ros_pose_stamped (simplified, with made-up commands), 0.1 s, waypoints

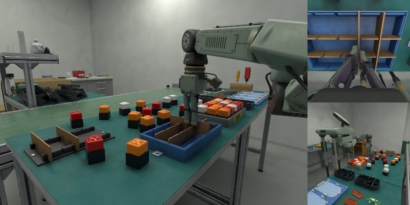R 466 188 66, 0 0 -100, 2 -100 0, 2. Base. Camera 189 689 241, 65 -73 -21, -74 -67 0
pose: {position: {x: 0.4663, y: 0.1884, z: 0.0665}, orientation: {x: -1.000, y: -0.010, z: -0.001, w: 0.002}}
gripper: {position: 0.0020}
base: {forward: 0.0000, left: 0.0000, turn_left: 0.000}

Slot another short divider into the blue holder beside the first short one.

pose: {position: {x: 0.4662, y: 0.1884, z: 0.0661}, orientation: {x: -1.000, y: -0.010, z: 0.000, w: -0.001}}
gripper: {position: 0.0170}
base: {forward: 0.0005, left: 0.0008, turn_left: 0.000}
